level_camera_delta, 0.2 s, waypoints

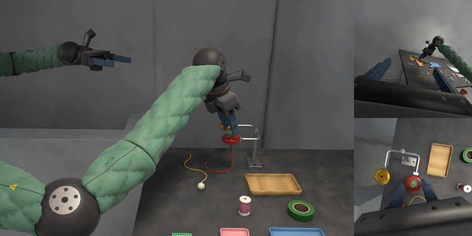R 155 391 891, 34 93 14, 38 0 -92, 43. L -203 261 1165, 93 7 -35, -35 -10 -93, 110. Camera 1358, 0 38 93, 100 0 0

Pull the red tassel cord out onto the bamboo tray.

R504512502500500500500 L500500500500500500500
